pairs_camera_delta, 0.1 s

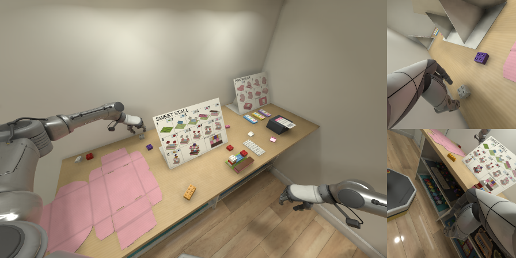R 422 339 583, 1 77 64, -89 -28 36, 22, tips 14 24 134, 17 77 136, 7 47 80, -11 43 71. L -364 16 880, -9 55 83, -95 18 -23, 29, tips 13 -19 134, 16 -83 136, 7 -47 80, -11 -43 71. Base. Head 9 40. Camera 643, 0 -77 -64

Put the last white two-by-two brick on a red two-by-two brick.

R: position x=+0 y=+0 z=+0 grip=-1 thumb thumb_x=+0 thumb_y=+0 thumb_z=+0 index index_x=+0 index_y=+0 index_z=+0 middle middle_x=+0 middle_y=+0 middle_z=+0 ring ring_x=+0 ring_y=+0 ring_z=+0 | L: position x=+4 y=-2 z=+2 rotation rx=+0.0 ry=+0.2 rz=+0.2 grip=-1 thumb thumb_x=+0 thumb_y=+0 thumb_z=+0 middle middle_x=+0 middle_y=+0 middle_z=+0 ring ring_x=+0 ring_y=+0 ring_z=-1 | base forward=+0 left=+0 turn_left=+0.0
